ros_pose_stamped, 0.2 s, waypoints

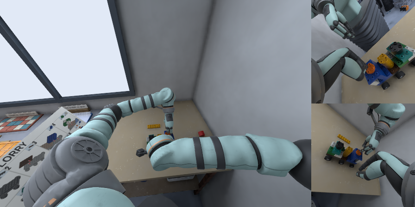R 297 187 170, 0 0 -100, 94 35 0, 0, tips 13 31 105, 14 47 106, 5 36 62. L 408 255 127, 0 0 -100, 67 74 0, 0, tips 20 -40 68, 14 -42 105, 5 -37 64. Base. Head 40 35. Camera 106 59 623, 58 52 -63, 64 -77 -5
right_pose: {position: {x: 0.2975, y: 0.1871, z: 0.1698}, orientation: {x: -0.571, y: -0.821, z: 0.001, w: 0.000}}
right_gripper: {position: 0.0000}
right_thumb: {thumb_x: 0.0132, thumb_y: 0.0309, thumb_z: 0.1046}
right_index: {index_x: 0.0138, index_y: 0.0474, index_z: 0.1058}
right_middle: {middle_x: 0.0051, middle_y: 0.0362, middle_z: 0.0624}
left_pose: {position: {x: 0.4078, y: 0.2547, z: 0.1267}, orientation: {x: 0.362, y: 0.932, z: 0.001, w: 0.000}}
left_gripper: {position: 0.0000}
left_thumb: {thumb_x: 0.0200, thumb_y: -0.0404, thumb_z: 0.0684}
left_index: {index_x: 0.0141, index_y: -0.0420, index_z: 0.1050}
left_middle: {middle_x: 0.0051, middle_y: -0.0368, middle_z: 0.0635}
base: {forward: 0.0000, left: 0.0000, turn_left: 0.000}
head: {pan: 0.698, tilt: 0.612}

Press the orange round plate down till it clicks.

right_pose: {position: {x: 0.2974, y: 0.1871, z: 0.1698}, orientation: {x: -0.571, y: -0.821, z: 0.001, w: 0.000}}
right_thumb: {thumb_x: 0.0130, thumb_y: 0.0302, thumb_z: 0.1050}
right_middle: {middle_x: 0.0051, middle_y: 0.0362, middle_z: 0.0625}
left_pose: {position: {x: 0.4076, y: 0.2546, z: 0.1253}, orientation: {x: 0.362, y: 0.932, z: 0.001, w: 0.000}}
left_thumb: {thumb_x: 0.0186, thumb_y: -0.0379, thumb_z: 0.0675}
left_index: {index_x: 0.0139, index_y: -0.0408, index_z: 0.1046}
left_middle: {middle_x: 0.0051, middle_y: -0.0367, middle_z: 0.0632}
